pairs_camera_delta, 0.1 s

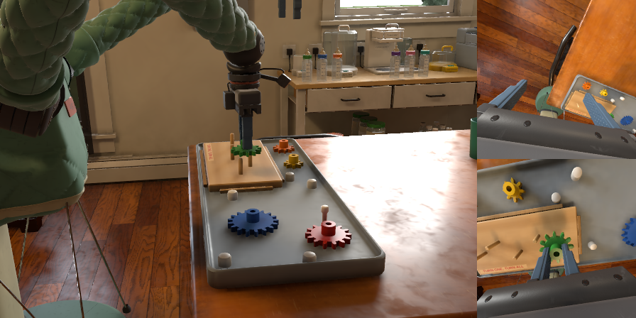R 16 -38 1074, 3 95 32, 18 31 -93, 23. L 148 -424 1426, 2 95 32, 26 30 -92, 110. Camera 420, -3 -95 -32

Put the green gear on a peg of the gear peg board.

R: position x=-9 y=+4 z=+0 rotation rx=-0.1 ry=+0.0 rz=+0.2 grip=-23 | L: position x=+0 y=+0 z=+0 rotation rx=+0.0 ry=+0.0 rz=-0.1
